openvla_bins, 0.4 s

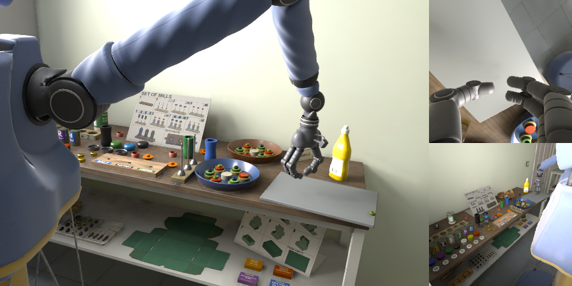R 304 112 1265, -6 94 33, -89 10 -45, 20, tips 0 -22 158, 15 21 161, -15 20 160. Base. Camera 577, 5 -95 -32

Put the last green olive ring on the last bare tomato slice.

191 144 90 128 120 125 34 128 128 128 128 128 128 128 128 128 128 128 128
